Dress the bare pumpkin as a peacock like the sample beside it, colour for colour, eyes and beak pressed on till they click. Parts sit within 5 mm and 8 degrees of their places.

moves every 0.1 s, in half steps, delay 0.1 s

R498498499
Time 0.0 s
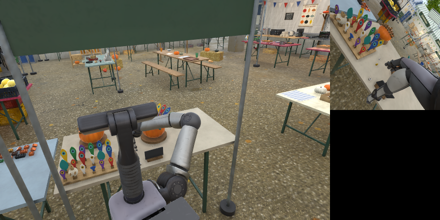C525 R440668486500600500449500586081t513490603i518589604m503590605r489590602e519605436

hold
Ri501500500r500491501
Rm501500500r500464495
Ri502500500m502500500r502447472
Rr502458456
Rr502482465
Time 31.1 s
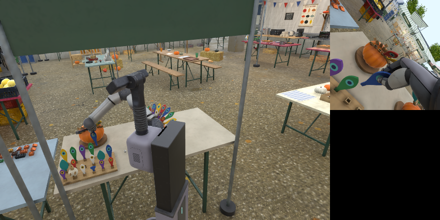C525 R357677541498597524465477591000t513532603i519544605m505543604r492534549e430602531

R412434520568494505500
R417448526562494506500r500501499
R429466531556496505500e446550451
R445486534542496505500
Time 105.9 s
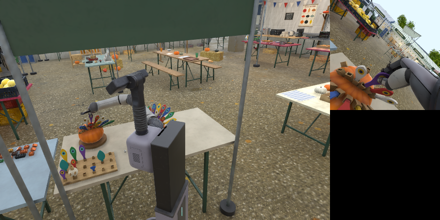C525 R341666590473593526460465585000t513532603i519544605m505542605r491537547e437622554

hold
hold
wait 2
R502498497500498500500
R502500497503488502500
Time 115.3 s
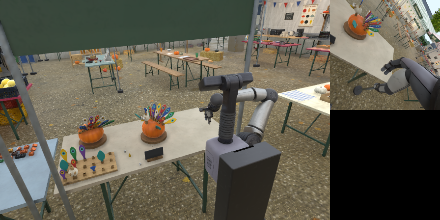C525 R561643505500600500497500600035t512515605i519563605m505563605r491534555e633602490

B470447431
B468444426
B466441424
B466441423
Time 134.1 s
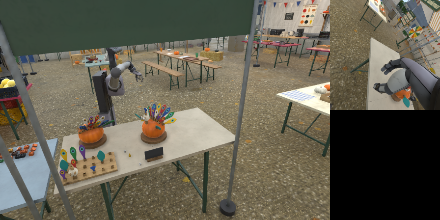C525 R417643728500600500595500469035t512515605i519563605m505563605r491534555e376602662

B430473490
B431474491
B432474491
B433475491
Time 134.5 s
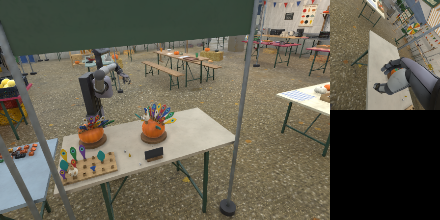C525 R390643717500600500594500467035t512515605i519563605m505563605r491534555e352602653

B435475491
B436476491
B438477491
B439477491
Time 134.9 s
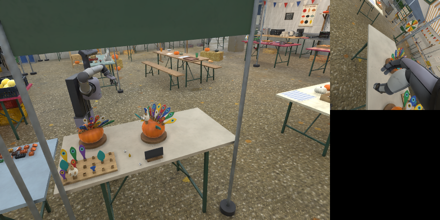C525 R361643705500600500593500464035t512515605i519563605m505563605r491534555e321601642

B441478492
B443478492
B446479493
B448480493
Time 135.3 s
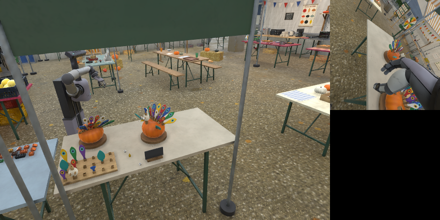C525 R335643696500600500592500462035t512515605i519563605m505563605r491534555e292602634

B450482493
B452482493
B455483494
B458484494
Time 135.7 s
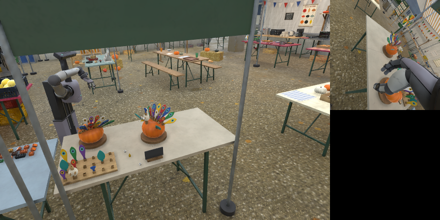C525 R312643688500600500592500460035t512515605i519563605m505563605r491534555e268601627

B461485494
B463486495
B466487496
B469488496
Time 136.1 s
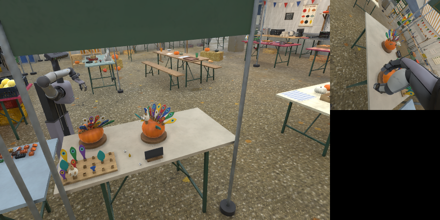C525 R293643682500600500591500458035t512515605i519563605m505563605r491534555e244602621

B473489496
B476490496
B479492497
B481493498
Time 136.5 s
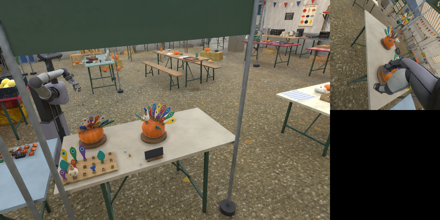C525 R282643678500600500591500458035t512515605i519563605m505563605r491534555e235601618

B484494498
B488495498
B492497499
B495498499
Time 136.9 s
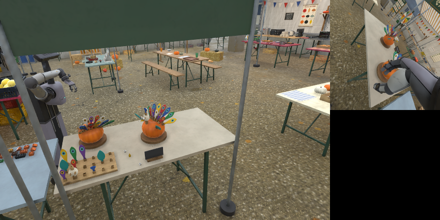C525 R275642677500600500590500457035t512515605i519563605m505563605r491534555e227601616

hold
hold
hold
R501494503
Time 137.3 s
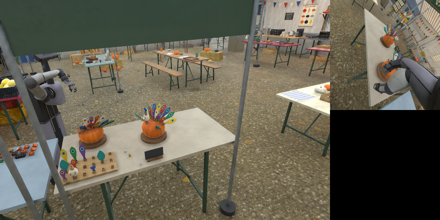C525 R275643676500600500590500457035t512515605i519563605m505563605r491534555e225602616

R499482502e500482500
R499464502e500464500
R501448503e500450500
R501440503e499446502
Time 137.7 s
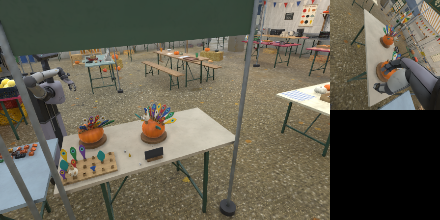C525 R275637676500600500590500457035t512515605i519563605m505563605r491534555e225597616

R501438503e499446502
R501448503e500448500
R501466503e503456499
R501484503
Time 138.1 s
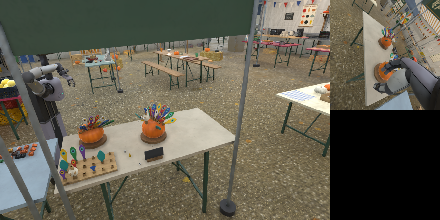C525 R275628676500600500590500457035t512515605i519563605m505563605r491534555e225588616

hold
hold
hold
B502499500
B511495499
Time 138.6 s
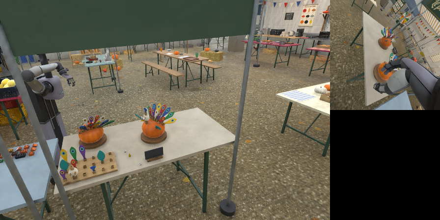C525 R275628676500600500590500457035t512515605i519563605m505563605r491534555e225586616

B523489499
B535484499
B544480499
B551477498
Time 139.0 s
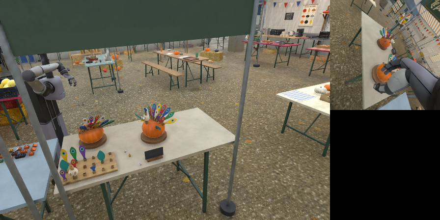C525 R284627670500600500590500457035t512515605i519563605m505563605r491534555e238587608

B556474497
B558474497
B557474498
B553476498
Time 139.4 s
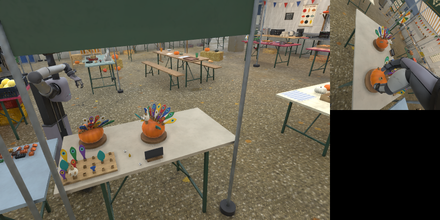C525 R307628654500600500590500456035t512515605i519563605m505563605r491534555e259586593

B547478498
B539482499
B529487499
B517492499
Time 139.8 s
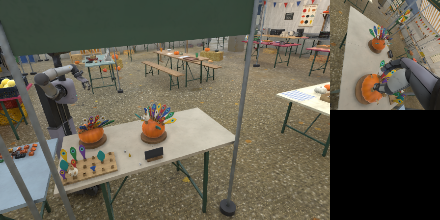C525 R325628642500600500590500456035t512515605i519563605m505563605r491534555e275586582

hold
hold
hold
hold
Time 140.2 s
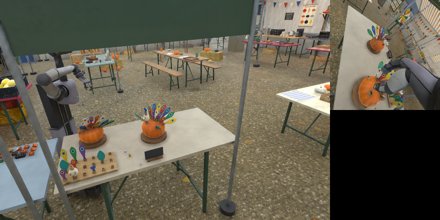C525 R326627641500600500590500455035t512515605i519563605m505563605r491534555e276586581

hold
hold
hold
hold
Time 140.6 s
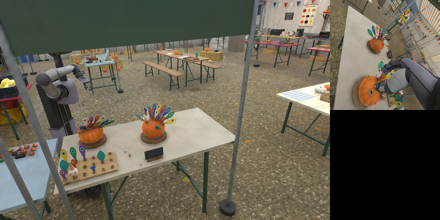C525 R327628640500600500590500455035t512515605i519563605m505563605r491534555e276586581

hold
hold
R502486497502500501500
R505476489504502500500
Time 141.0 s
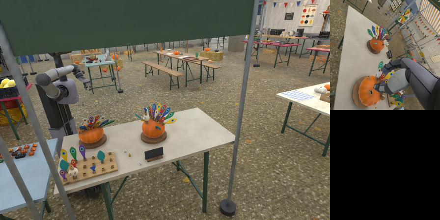C525 R326628640500600500590500455035t512515605i519563605m505563605r491534555e276587581

R513478468512506500500
R521492445518510502500
R531518418527514503500
R536538395529520502500
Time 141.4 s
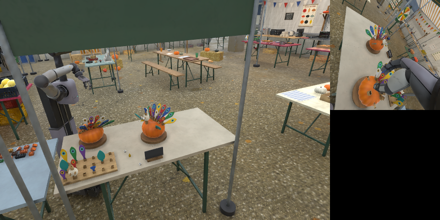C525 R329625634499600508588504452035t512515605i519563605m505563605r491534555e272594574

R533556377529524502500
R527564368526528500500
R519566365520530498500
R515568365513530499500
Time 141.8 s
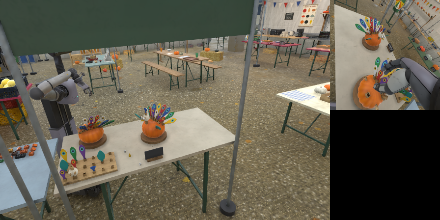C525 R334633616500597524581514443035t512515605i519563605m505563605r491534555e266609565

R506568364507530500500
R497568363503530502500
R486566361499530502500
R478564363496530502500
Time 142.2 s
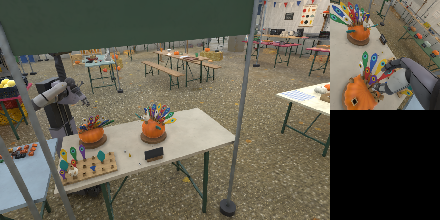C525 R335646589506595530569518430035t512515605i519563605m505563605r491534555e253634562

R471562363491528504500e447574513
R465558364488528504500
R459552363485526505500
R453544364484526506500
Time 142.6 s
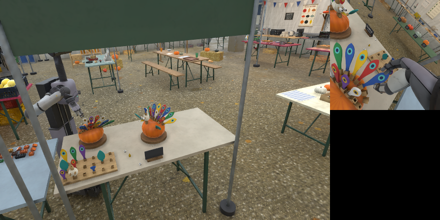C525 R330657565509596525555516418035t512515605i519563605m505563605r491534555e245646564

R449536364480522509500
R444532365479520510500
R440532367476518511500
R439538372476518511500
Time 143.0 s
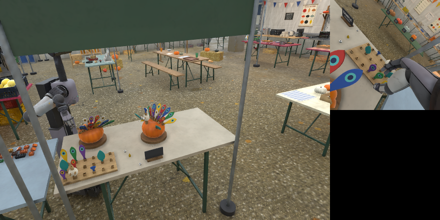C525 R321664541507599514543510411035t512515605i519563605m505563605r491534555e239651567

R447554389479514510500
R458572409482512510500e479520515
R470586439486508508500e483524515
R483588463
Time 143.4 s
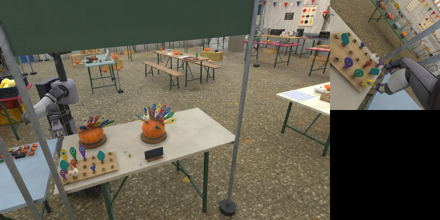C525 R312675521501600503535502406035t512515605i519563605m505563605r491534555e235654569

R492574483
R496552495
R500528500
R501512503
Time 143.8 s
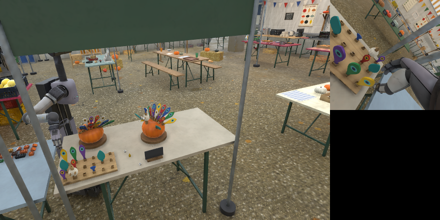C525 R310686518500600500534500406035t512515605i519563605m505563605r491534555e234656571

hold
hold
hold
R502510501t500506500i500495500m500495500
R502526501
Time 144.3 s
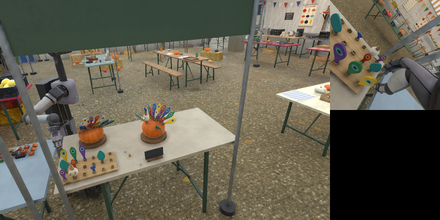C525 R310688518500600500534500406035t512515605i519563605m505563605r491534555e234656571

R503546502t500505500i500495500m500495500
R503558502t500505500i500495500m500495500
R503554502498502499500t500505500i500495500m500495500
R502540501i500495500m500495500
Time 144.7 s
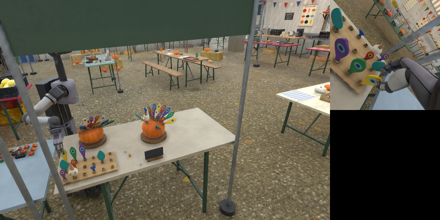C525 R310696518500600500534500406021t513523605i519556605m505556605r491534555e233657572

R501522503t500505500i500495500m500495500
Rt500505500i500495500m500495500
Rt500505500i500495500m500495500
Rt500505500i500494500m500495500
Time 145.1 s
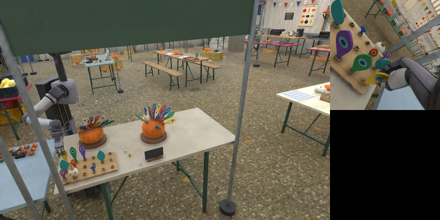C525 R310700518500600499533499406010t513528605i520550606m505551605r491534555e233657572

Rt500505500i500494500m500495500
Rt500506500i500494500m500495500
Rt500507497i499496498m500497498
Rt502520491i498490495m500492495r500500498
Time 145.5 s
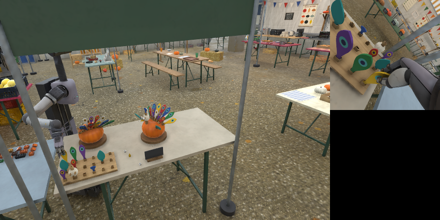C525 R310700518501600499533499406002t513531606i520545606m505546606r491534555e233657572

Rt504532482i496486492m499487491
Rt506535479i496486491m499486491r500500497
Rt506535480i494484491m498484491
R501496503r500500498
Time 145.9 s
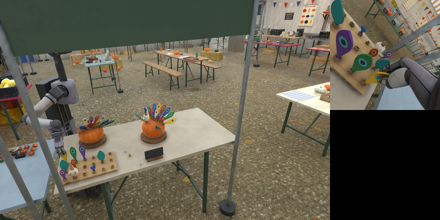C525 R310700518500600500533499406000t512533604i522543605m505545605r491534553e233657572

R501484503r500500498
R499468502e503502499
R498442503503500499500i495481491r500500498e503500499
R496424507509500496500e501498498
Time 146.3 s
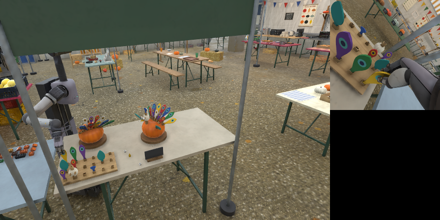C525 R310698518500600500533499406000t512533604i520544606m505545605r491534551e233657572

R489422517521504490500r500501498
R483432527531506484500
R474448538545508477500
R469460545555510473500r500501499
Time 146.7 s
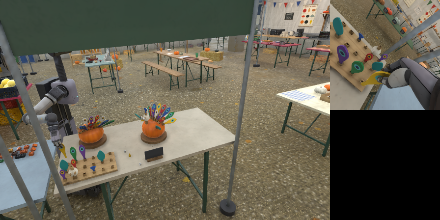C525 R309686520506599510532507405000t512533604i520544606m505545605r491535549e233657572

R465472549563512469500e492536521
R463478550564512467500e494540525
R464484553564512467500e492542528
R467488555564512467500e485532528
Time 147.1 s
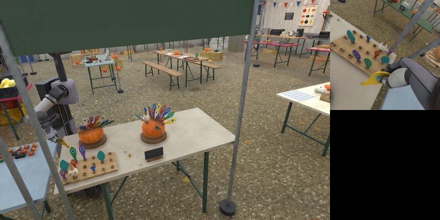C525 R303680529525588542529534411000t512533604i520544606m505545605r491535548e231663575

R474494559559510471500e475524529
R483498560552510474500e469516530
R495506561541508481500e466510531
R506514558528506485500
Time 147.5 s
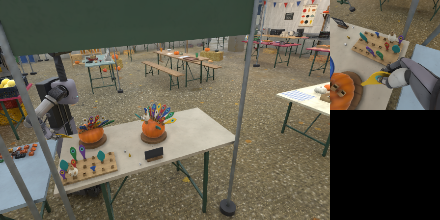C525 R299678540542562566533558425000t512533604i520544606m505545605r491535548e227668581

R512516548517502492500
R514516535
R512510522
R510508514
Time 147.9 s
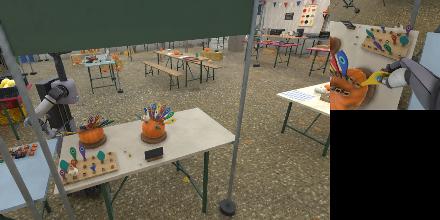C525 R301680549548549573535565433000t512533604i520544606m505545605r491535548e223670586

hold
hold
hold
hold
hold
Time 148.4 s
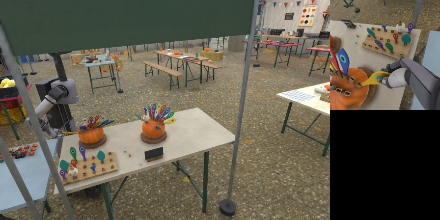C525 R301681550548549573535565433000t512533604i520544606m505545605r491535548e223670586

R504500505500502500500
R506502509503506502500
R508506510504508505500
R510506511504508505500e491492499
R510506511502506504500t507534481i495481490r500501499e488488500
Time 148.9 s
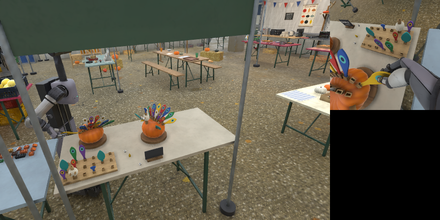C525 R302682551549549572532567433000t512533604i520544606m505545605r491535548e223671586

R509506513503504502500e490490501
R508506514e492492502
R508506514e492494502
R506504513e492494502
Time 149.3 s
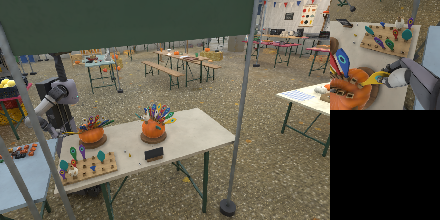C525 R304683553551548572530568433000t513533605i520544606m505545605r491536547e221669586

R507504511e492494502
R507504511e494494501
R509506513e494494501
R509506513e492492502
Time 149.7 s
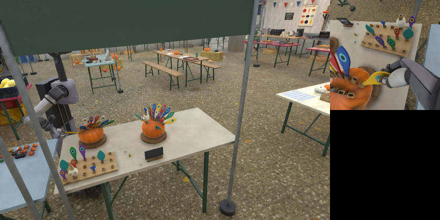C525 R305684555551548572530568433000t513533605i520544606m505545605r491536547e220667587

R508506514e492492502
R506506513e493492500
R505504510
hold
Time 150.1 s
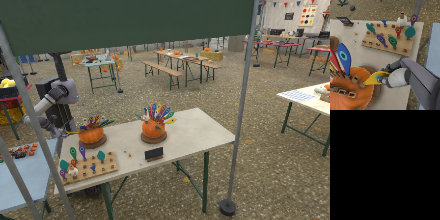C525 R305685556551548572529569433000t513533605i520544606m505545605r491536547e218666587

hold
hold
hold
Rt507531483i496482491m499486492
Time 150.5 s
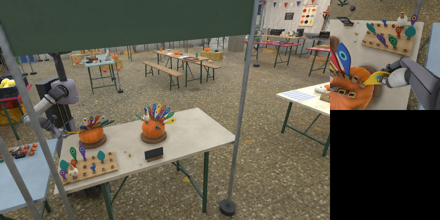C525 R306685556551548572530568433000t513533605i520544606m505545605r491536547e218666587

R504500505t503515495i498492497m500493497
Rt500499500i501500500m500501500
Rt500498500i500502500m500502500
R503500502t500498500i500503500m500503500
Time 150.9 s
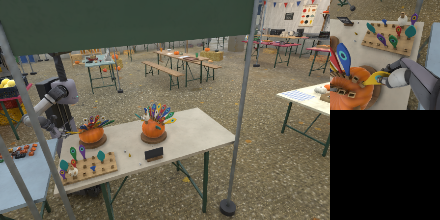C525 R306685557551548572530568433002t513531605i520545606m505546605r491536547e218666587

R501498498t500497500i500504500m500504500
R498496496t500492499i500511500m500509500r500499503
R497494493t500486500i500516500m500515500r500499504
R495492490i500513499m500512500r500499504
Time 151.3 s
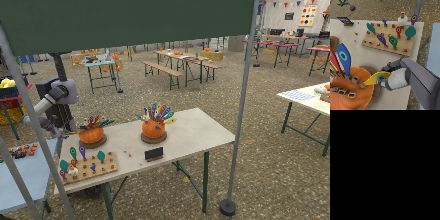C525 R306685556551548572530569433015t513525605i520553606m505553605r491536548e218666587

R489486484i500507499r500499504
R478476467r500499504
R470466450497500501500r500499504
R474462436492498502500e514480474
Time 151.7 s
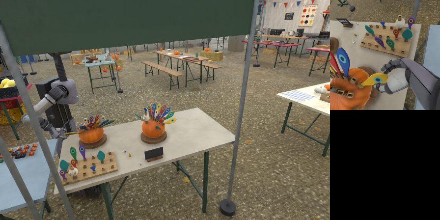C525 R302681551551548572530568433035t512516605i520563605m505563605r491534554e219664585

R486462432482496505500e520476468
R510468435469494509500e526470462
R532476442456494513500e528468463
R553486450445492515500
